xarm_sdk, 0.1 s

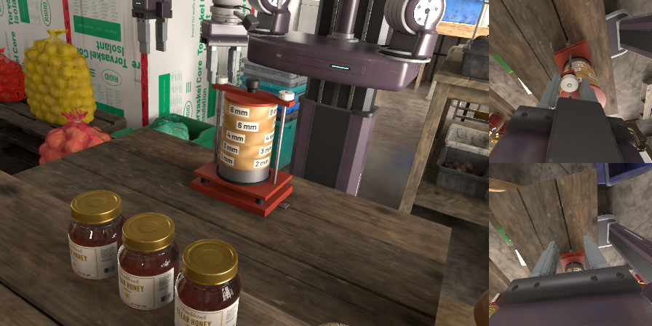R 304 -388 1057, 0 0 -100, -100 0 0, 50. L 336 -148 1031, 0 0 -100, -85 53 0, 41. Base. Camera 1095 343 1241, -80 -43 -42, -51 86 9
right.set_servo_cartesian([303.5, -388.0, 1057.0, 179.7, 0.1, -90.2])
right.set_gripper_position(453)
left.set_servo_cartesian([336.4, -147.8, 1030.5, -179.9, 0.2, -122.2])
left.set_gripper_position(368)
base.move(0.0, 0.0, 0.0)

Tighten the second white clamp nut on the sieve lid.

right.set_servo_cartesian([303.7, -388.2, 1056.9, 179.7, 0.1, -90.2])
left.set_servo_cartesian([336.7, -147.9, 1029.6, -179.9, 0.2, -92.7])
base.move(0.1, 0.0, 0.0)
